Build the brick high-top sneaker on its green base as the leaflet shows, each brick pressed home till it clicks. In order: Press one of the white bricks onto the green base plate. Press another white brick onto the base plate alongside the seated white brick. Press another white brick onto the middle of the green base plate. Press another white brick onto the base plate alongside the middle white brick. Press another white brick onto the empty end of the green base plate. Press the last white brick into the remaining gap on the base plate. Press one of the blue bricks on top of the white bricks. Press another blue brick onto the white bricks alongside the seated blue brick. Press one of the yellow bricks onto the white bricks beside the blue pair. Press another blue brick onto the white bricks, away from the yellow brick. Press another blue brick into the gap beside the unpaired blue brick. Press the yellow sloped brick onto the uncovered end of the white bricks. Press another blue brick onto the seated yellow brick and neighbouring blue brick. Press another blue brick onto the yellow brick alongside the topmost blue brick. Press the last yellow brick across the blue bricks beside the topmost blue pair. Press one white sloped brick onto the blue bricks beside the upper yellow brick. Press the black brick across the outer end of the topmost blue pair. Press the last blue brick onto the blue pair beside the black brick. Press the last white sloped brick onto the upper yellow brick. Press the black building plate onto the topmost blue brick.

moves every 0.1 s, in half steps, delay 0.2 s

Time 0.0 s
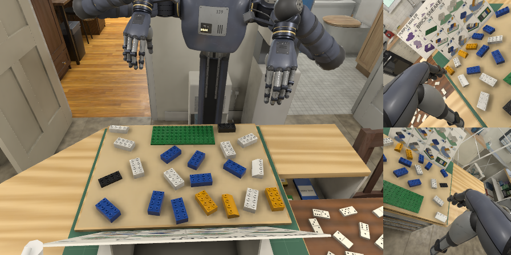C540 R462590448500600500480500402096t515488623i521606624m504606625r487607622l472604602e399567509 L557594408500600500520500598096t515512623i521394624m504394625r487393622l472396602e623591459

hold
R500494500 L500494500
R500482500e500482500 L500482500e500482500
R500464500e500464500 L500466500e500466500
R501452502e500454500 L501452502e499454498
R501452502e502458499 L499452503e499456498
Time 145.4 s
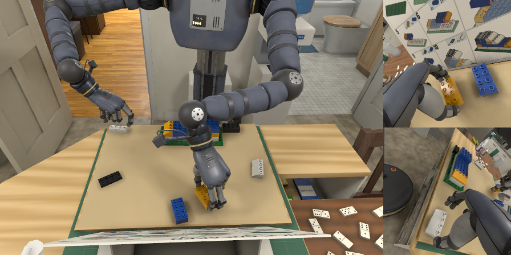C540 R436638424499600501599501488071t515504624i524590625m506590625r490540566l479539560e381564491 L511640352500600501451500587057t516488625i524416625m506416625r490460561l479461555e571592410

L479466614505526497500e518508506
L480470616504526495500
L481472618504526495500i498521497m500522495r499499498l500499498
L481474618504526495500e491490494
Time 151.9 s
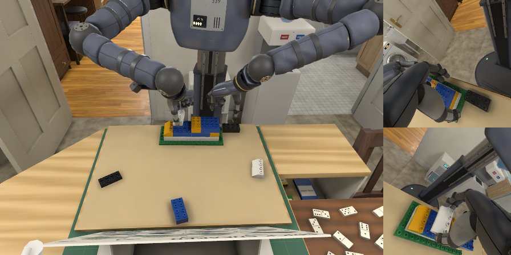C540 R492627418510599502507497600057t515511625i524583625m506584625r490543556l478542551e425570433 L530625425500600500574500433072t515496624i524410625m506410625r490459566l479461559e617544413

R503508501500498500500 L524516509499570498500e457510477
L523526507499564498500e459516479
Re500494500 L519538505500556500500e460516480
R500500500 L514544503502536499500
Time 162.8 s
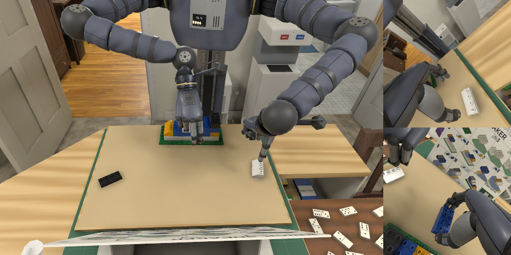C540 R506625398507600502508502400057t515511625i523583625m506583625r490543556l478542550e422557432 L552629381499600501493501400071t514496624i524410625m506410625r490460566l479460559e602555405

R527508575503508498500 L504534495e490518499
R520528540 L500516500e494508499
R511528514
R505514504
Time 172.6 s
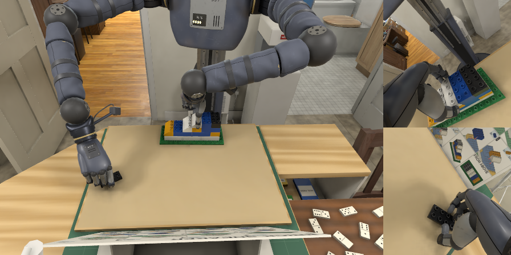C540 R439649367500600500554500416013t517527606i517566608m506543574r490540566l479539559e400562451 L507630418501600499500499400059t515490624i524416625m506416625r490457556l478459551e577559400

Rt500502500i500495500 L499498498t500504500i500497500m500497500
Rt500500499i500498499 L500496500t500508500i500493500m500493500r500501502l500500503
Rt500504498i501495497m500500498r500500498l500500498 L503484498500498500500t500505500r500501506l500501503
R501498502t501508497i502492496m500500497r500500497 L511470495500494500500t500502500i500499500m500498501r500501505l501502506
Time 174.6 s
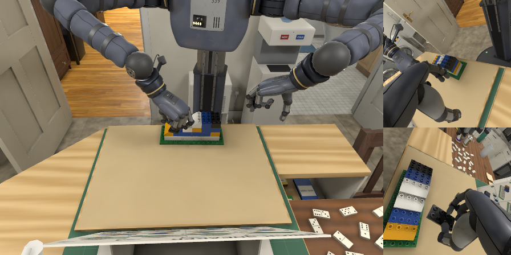C540 R492623401494600503595507470011t518528607i518563608m506545563r490543556l478541551e407546443 L557605395500600500583500445072t515497624i524410625m506410625r490460566l479461559e634547428

R585492553501468502500e560498460 L500500500
R572506547501472502500e554504466
R545520531501482502500
R520528513
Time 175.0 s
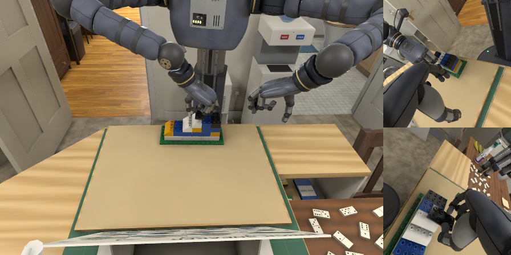C540 R511621413491600503599510495011t518528607i518563608m506545562r490543556l478542551e419543434 L558606395500600500584500446072t515497624i524410625m506410625r490460566l479461559e635546429

R505524504
hold
R498500501
hold
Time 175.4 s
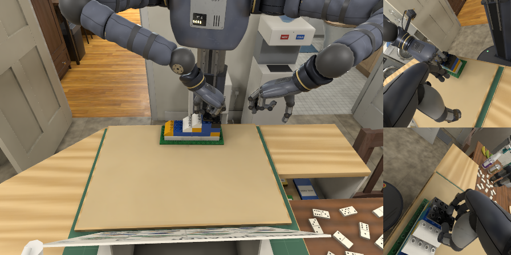C540 R515625416490599503599510501011t518528607i518563608m506545562r490543556l478542551e425546431 L558606395500600500584500446072t515497624i524410625m506410625r490460566l479461559e635546429

R500500500 Le501510502
R500508500
R498514501499500503500
R494510506
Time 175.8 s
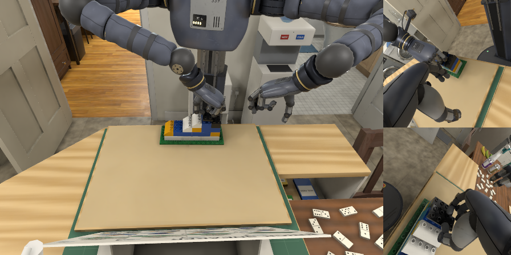C540 R515626416490599503600510501011t518528607i518563608m506545562r490543556l478542551e424546431 L558606395500600500584500446072t515497624i524410625m506410625r490460566l479461559e635547429

R492508510500500500500
R494508506498500489500
R497512499496500482500
R499518498495500484500
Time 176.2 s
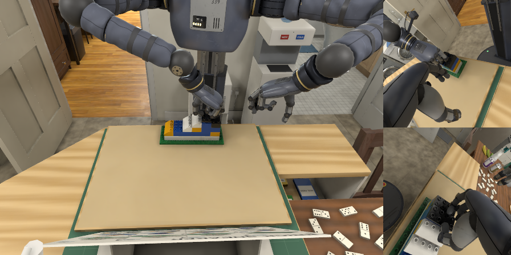C540 R514628417490599502600510501011t518528607i518564608m506545562r490543556l478542551e424547431 L558606395500600500584500446072t515497624i524410625m506410625r490460566l479461559e635548429

R502526499
R502532499
R502536499
R502536499
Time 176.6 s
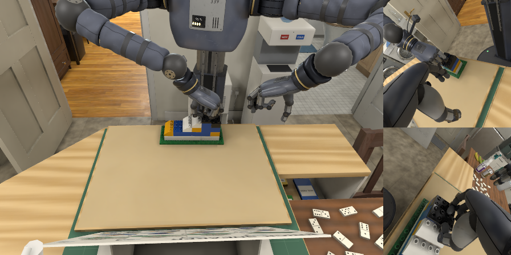C540 R514629416499600499600501500012t518528606i518564607m506545562r490543556l478542551e420552433 L557606395500600499584500446072t515497624i524410625m506410625r490460566l479461559e635548429

R502530499
R502516499
R502504499e503494498
R502502499
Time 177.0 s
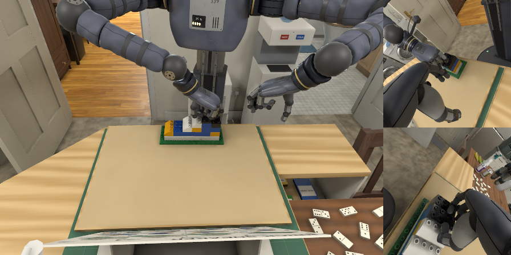C540 R514629416499600499600501500012t518528606i518564606m506545562r490543556l478542551e420553433 L557606395500600499584500446072t515497624i524410625m506410625r490460566l479461559e635548429

hold
hold
hold
R502502499t500508497i501492497
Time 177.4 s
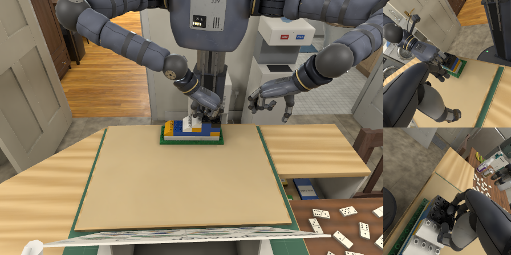C540 R514629416499600500600501500011t518528607i518563607m506545562r490543556l478542551e420551433 L558606395500600500584500446072t515497624i524410625m506410625r490460566l479461559e635547429

R502498499t500503499i500497499
Rt500499500i500501500
R502498499t500497500i500502500
Rt500496500i500504500
R498496501t499494500i499507500m500500501r500499501l500500501
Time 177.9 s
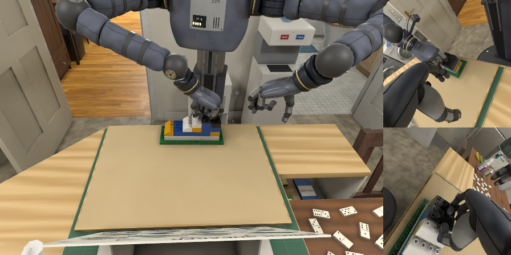C540 R515629416499600500600501500012t518528607i518563608m506545562r490543556l478542551e420551433 L558606395500600500584500446072t515497624i524410625m506410625r490460566l479461559e635547429

R488492500500504500500t497491500i498512500m500499505r500498504l500499504
R474490500500510500500m500498507l501497504
R453484501500518500500m500498508r500498506l500499504
R436478502500526500500t500499500m500500506r500500504l500500502
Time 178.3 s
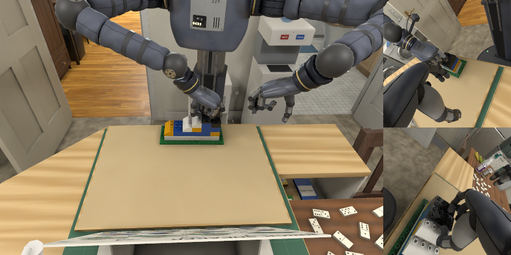C540 R514628416499600500600501499022t517520607i517571608m506545564r490542557l478541552e419550434 L558606395500600500584500446072t515497624i524410625m506410625r490460566l479461559e635547429

R419470503500532500500m500500504r500500504l500500502e432464557
R408466503500536500500r500500502e428464570
R405464502500538500500m500500501r500500502l501500502e426472581
R403466503502538499500m500500501r500500502e428482589
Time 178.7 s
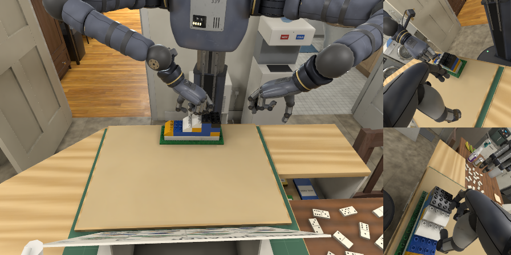C540 R501623416499600500598501481029t516516607i516577608m506544573r490541563l478540556e408545442 L558606395500600500584500446072t515497624i524410625m506410625r490460566l479461559e635547429

R402466502502538499500l500500502e434486595
R402466502500538500500r500499501e444490596
R404466501501538502500 L500500500
R404468501501538502500l501500501
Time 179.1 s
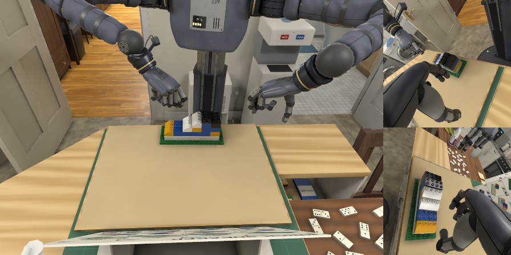C540 R480616417500600500589500454029t516516607i516577608m506543574r490541565l478540558e392541462 L558606395500600500584500446072t515497624i524410625m506410625r490460566l479461559e635548429

R402470502500538500500
R405470502500538500500
R414476502501534502500
R427482500501528502500
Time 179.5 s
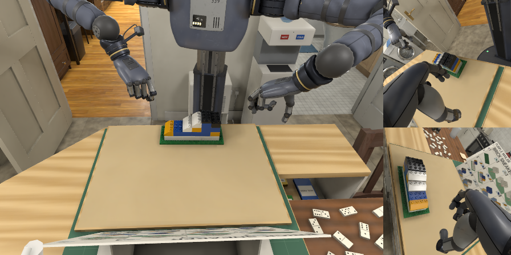C540 R459609417500600500573500431029t516516607i516577608m506543574r490540566l479540559e382541484 L558606395500600500584500446072t515497624i524410625m506410625r490460566l479461559e635547429

R449496501500520500500
R469506500500512500500
R486508500
R497504499501502502500
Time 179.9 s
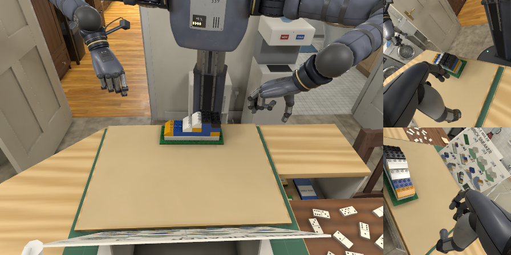C540 R444605418501600500556500417029t516516607i516577608m506543574r490540566l479540560e380545499 L558606395500600500584500446072t515497624i524410625m506410625r490460566l479461559e635547429

hold
hold
hold
hold
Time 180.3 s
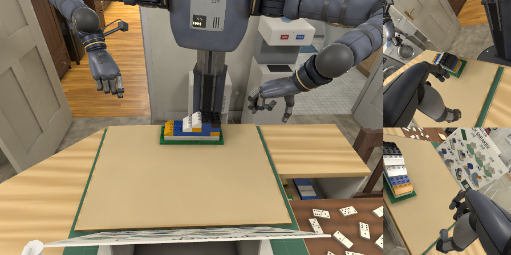C540 R442606418500600500554500416029t516516607i516577608m506543574r490540566l479540560e380546499 L558606395500600500584500446072t515497624i524410625m506410625r490460566l479461559e635547429

hold
hold
hold
hold
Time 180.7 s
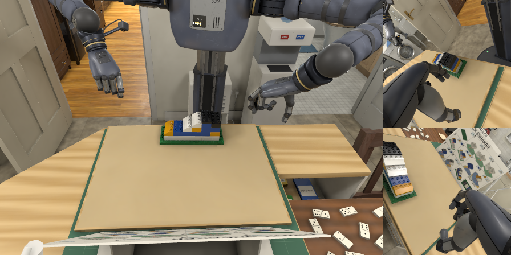C540 R442606418500600500554500416029t516516607i516577608m506543574r490540566l479540560e380545499 L558606395500600500584500446072t515497624i524410625m506410625r490460566l479461559e635547429

hold
hold
hold
hold
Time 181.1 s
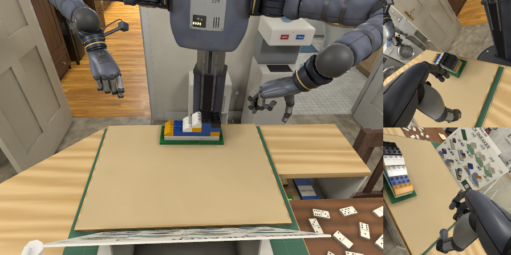C540 R442606418500600500554500416029t516516607i516577608m506543574r490540566l479540560e380545499 L558606395500600500584500446072t515497624i524410625m506410625r490460566l479461559e635547429

done
